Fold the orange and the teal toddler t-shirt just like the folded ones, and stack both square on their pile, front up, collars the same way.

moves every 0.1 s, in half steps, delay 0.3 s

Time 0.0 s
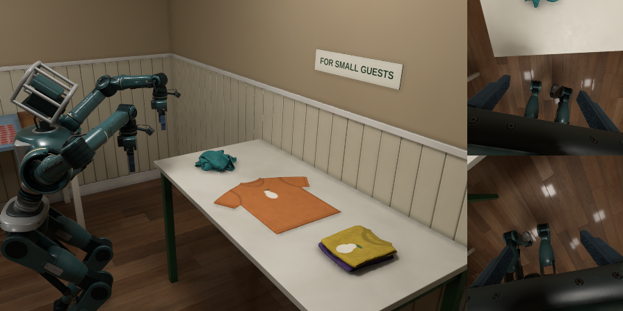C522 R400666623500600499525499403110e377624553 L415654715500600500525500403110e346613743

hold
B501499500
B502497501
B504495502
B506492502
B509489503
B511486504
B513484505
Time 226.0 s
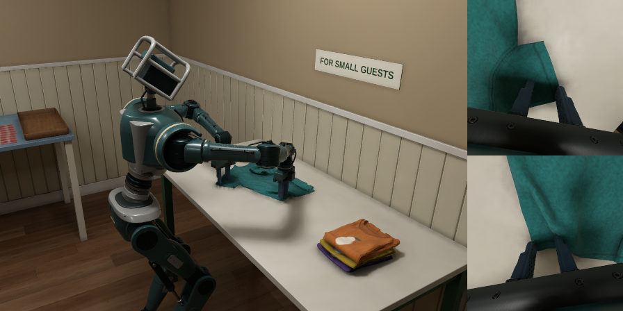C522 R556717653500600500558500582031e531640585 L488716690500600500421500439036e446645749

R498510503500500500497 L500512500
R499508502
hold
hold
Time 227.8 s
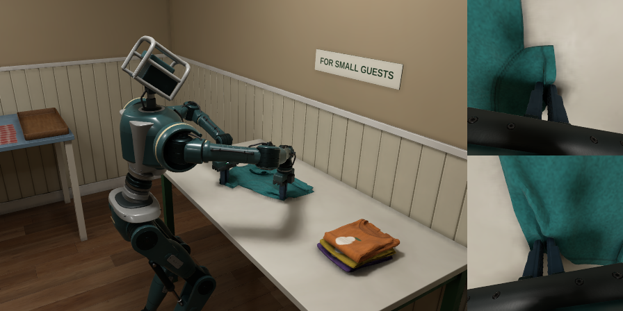C522 R555720654500600500558499582008e531641586 L490719691500600500421500439009e446646749

L504504505
R498506496 L505504504
hold
hold
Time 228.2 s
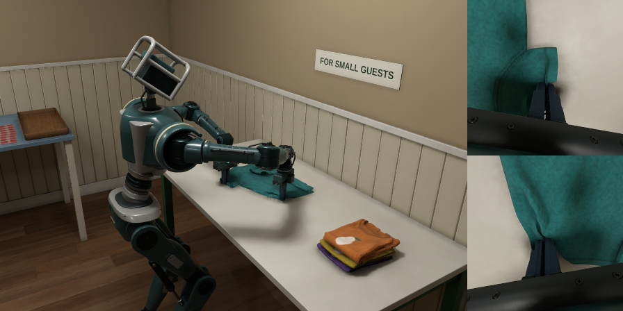C522 R555720653500600501558499582002e531641586 L491719692500600500421500439004e446646749

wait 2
R496502495499504502500 L502502501
R494496491499506502500 L502498501
R494492488498510499500 L502492501500500500495
R492488487498512499500e499488487 L502488501
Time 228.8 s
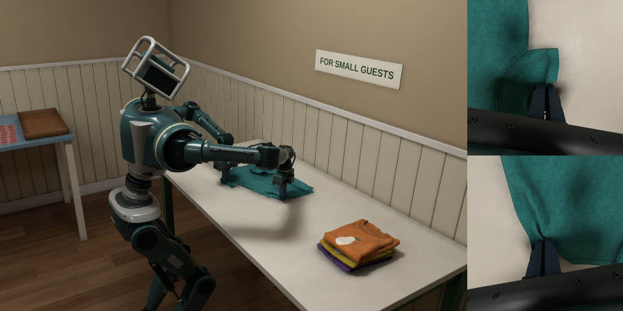C522 R555720653500600501558499582002e531641586 L491719692500600500421500439004e446646749

R491488486500512500500e499486484 L500488500
R492490484500512500500e499490484 L500492500
R490494483500514500500e499494484 L502492501
R489494485499514502500 L502492501
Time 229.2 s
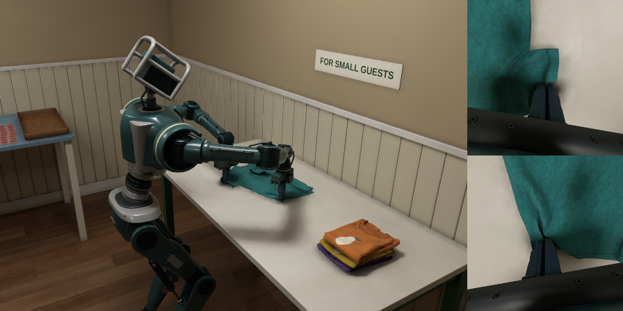C522 R553717651500600500564500577002e530640583 L492717692500600500421500439002e446646749

R487494483500512500500 L502492501
R486496482500512500500 L502492501
R487496481500512500500
R487498481500512500500 L500496500
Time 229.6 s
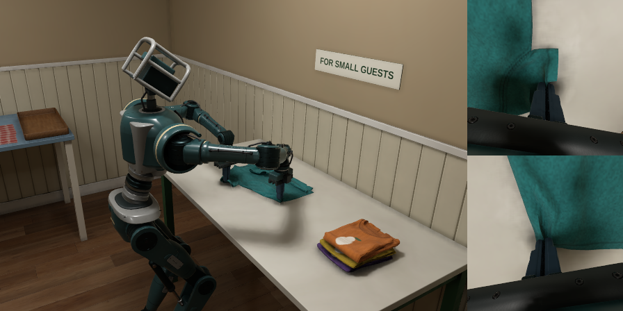C522 R551716647500600500571500571002e530638579 L492716692500600500421500439002e446645750

R487500483500510500500 L500498500
R489500487500508500500
L502500501
R500500497 Le501494498
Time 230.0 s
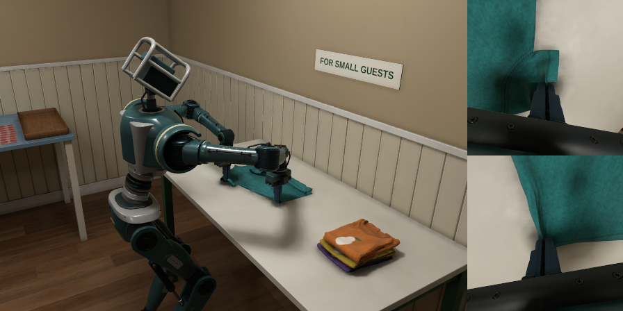C522 R548715643500600500578500563002e529637574 L492714693501600500421500439002e446644750

hold
hold
hold
hold
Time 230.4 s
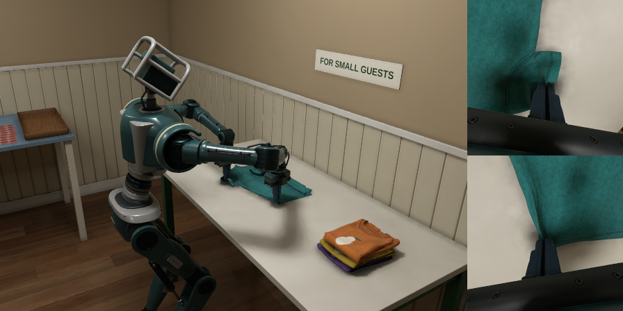C522 R547715642501600500579499561002e529637572 L492714693500600500421500439002e446644750

R502496501 L503486502
L508472506
R504494501500502500500 L515462511500502500500
R506492502 L521456515
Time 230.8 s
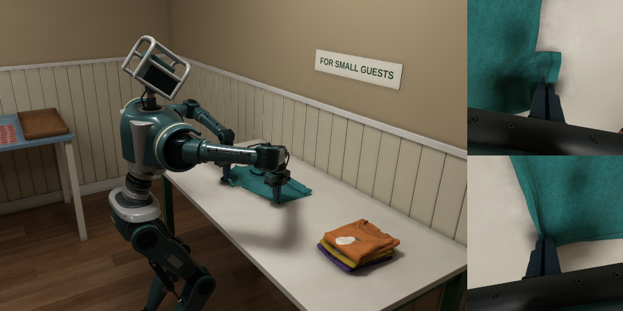C522 R547715642500600500579500561002e529637573 L492714693500600500421500439002e446644750

R509492504500504500500 L527454517502502501500
R509492504 L530458519502502501500
R509492504500502500500 L535464523500504500500
R511494505500502500500 L540470526
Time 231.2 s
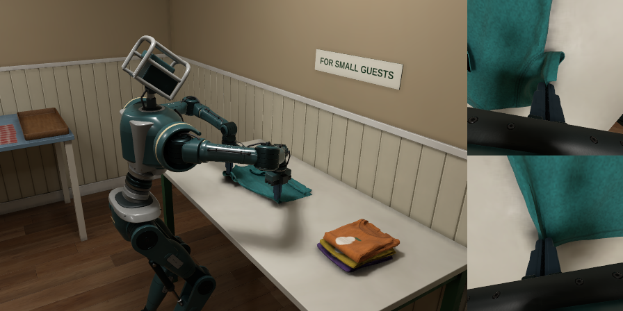C522 R548714642500600500580500560002e529636573 L496705695500600500420500440002e445640750

R511496508 L543478529500502500500
R511496508500504500500 L543486529500502500500e510488490
R511498508 L545494530500504500500
R514498508500502500500 L547498531
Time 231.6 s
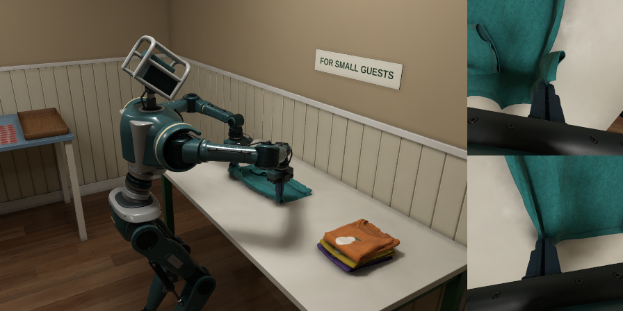C522 R550712643500600500581500559002e529636574 L503698700500600500419500441002e447636749

R514500508500502500500 L547504531501502498500
R513502509 L546512528501502498500
R511502508500502500500 L543520529500502500500
R513502507 L542524528500502500500
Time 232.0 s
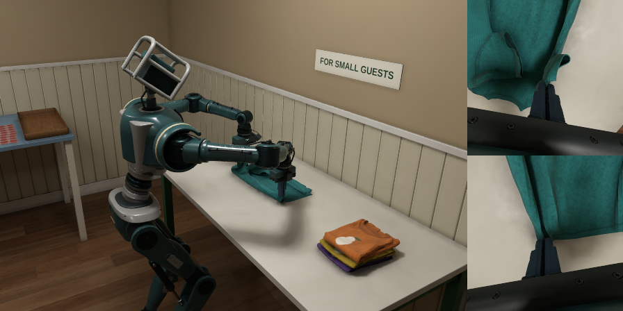C522 R553712645500600500582500557002e529636576 L514696707500600500418500443002e450635747

R513506509500502500500 L540530526
R513508509 L537534524
R513508509 L531540522
R511508508 L524542518
